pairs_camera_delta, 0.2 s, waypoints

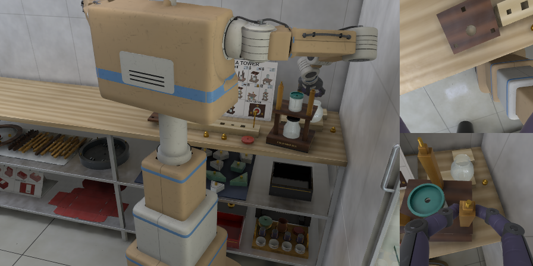R 466 -162 1456, 34 31 89, 88 22 -42, 13, tips 0 -14 146, 0 15 146. L -223 -244 1610, 7 82 57, 83 27 -49, 126, tips 0 101 127, 0 -101 129. Base. Camera 838, 0 -87 -49

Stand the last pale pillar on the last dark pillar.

R: position x=+0 y=+0 z=+1 grip=+9 thumb thumb_x=+0 thumb_y=-5 thumb_z=+0 index index_x=+0 index_y=+6 index_z=+0 | L: position x=+10 y=+21 z=+23 rotation rx=-1.2 ry=-18.1 rz=-10.7 thumb thumb_x=+0 thumb_y=-11 thumb_z=+8 index index_x=+0 index_y=+14 index_z=+8 | base forward=+0 left=-1 turn_left=+0.0
